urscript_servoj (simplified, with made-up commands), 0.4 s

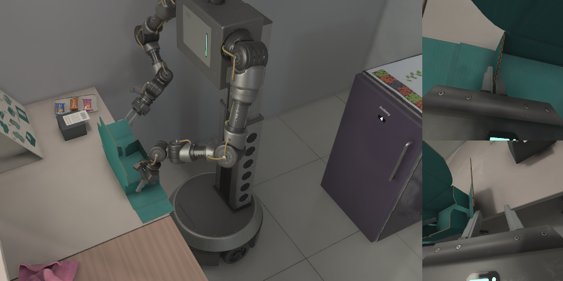R joints 13 45 -97 103 59 -33 62, 362 -254 82, 79 14 -59, -5 -95 -30, 49. L joints 12 14 -59 82 16 -58 44, 472 106 25, 53 -2 -85, -3 -100 1, 2. Torso joints 909. Base. Camera 855 1274 1457, -39 -61 -69, -86 51 3
right: servoj([0.2207, 0.7767, -1.7017, 1.7943, 1.0312, -0.5788, 1.0889])
right: rq_move(140)
left: servoj([0.2128, 0.2524, -1.0220, 1.4351, 0.2848, -1.0054, 0.7711])
left: rq_move(249)
set_torso([0.909])
set_base([0.000, 0.000, 0.0000])

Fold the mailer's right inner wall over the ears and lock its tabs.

right: servoj([0.3431, 0.8098, -1.6908, 1.9429, 0.7250, -0.6192, 1.3903])
left: servoj([0.2182, 0.2508, -1.0408, 1.4153, 0.2995, -0.9896, 0.7641])
left: rq_move(253)
set_base([0.000, 0.000, -0.0001])
